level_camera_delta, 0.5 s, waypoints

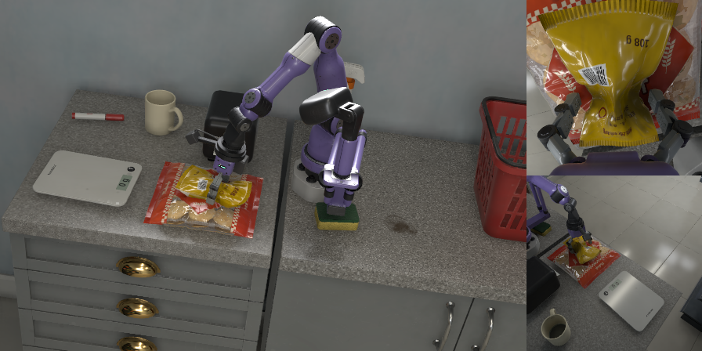R 10 1066 1384, -16 99 6, 31 0 95, 82. Camera 1121, 6 59 81, 99 -11 0

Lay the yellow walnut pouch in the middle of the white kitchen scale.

R500498500500500500451
